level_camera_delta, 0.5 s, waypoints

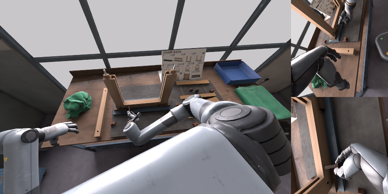R -116 666 318, -55 27 79, 51 86 5, 4, tips 17 30 123, 24 58 125, 6 45 63, -14 43 56. L -434 566 125, -22 97 -6, -59 -18 -78, 80, tips 17 1 123, 28 -94 125, 6 -95 125, -17 -95 121. Base. Head -24 55. Camera 742, 0 82 57, 100 0 0

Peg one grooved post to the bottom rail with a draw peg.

R446515501518469469496t504515495i499484494m500500500r500500500 L500500500500500500501t500500500i500500500m500500500r500500500 B500500500
